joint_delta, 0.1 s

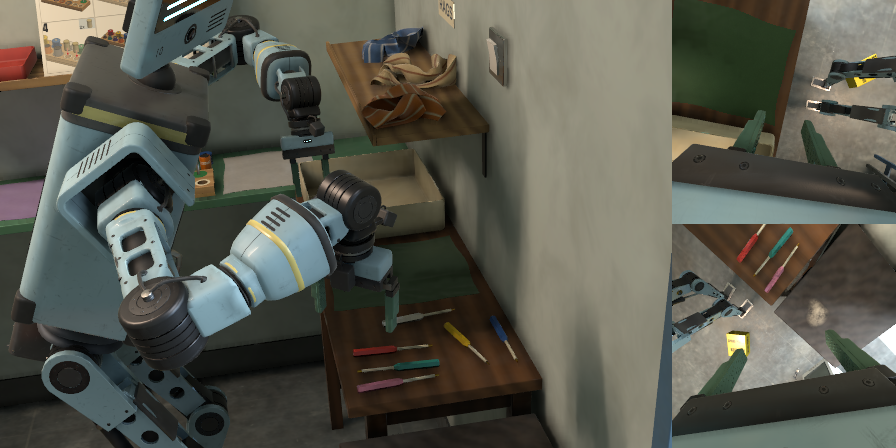R joints 55 81 -16 115 -83 104 -25, 382 -438 236, 0 13 -99, 82 -56 -8, 110. L joints 128 56 -109 131 -83 62 -17, 376 163 179, 1 -31 -95, -100 -1 0, 51. Torso joints 432. Base. Camera 255 -1623 994, 8 89 -45, 99 -13 -8

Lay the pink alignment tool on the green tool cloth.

R512443456497438502643500 B500500500
